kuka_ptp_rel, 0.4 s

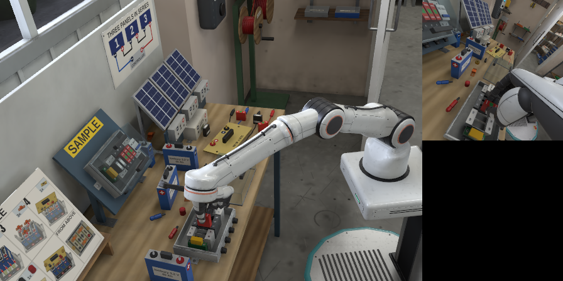R joints -27 57 45 -74 126 99, 720 191 102, 17 -5 -98, -37 -93 -2, 9, tips 20 50 176, 30 81 178, 7 80 177, -14 61 79, -31 60 72. Torso joints 510. Base. Camera 660 1188 1102, 1 -81 -58, -99 5 -9

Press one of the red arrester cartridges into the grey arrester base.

PTP_REL {A1 0.15, A2 -0.20, A3 0.43, A4 0.23, A5 -0.43, A6 0.25}
GRIP(0.0)
SET_middle({middle_x 0.7, middle_y 1.0, middle_z 0.5})
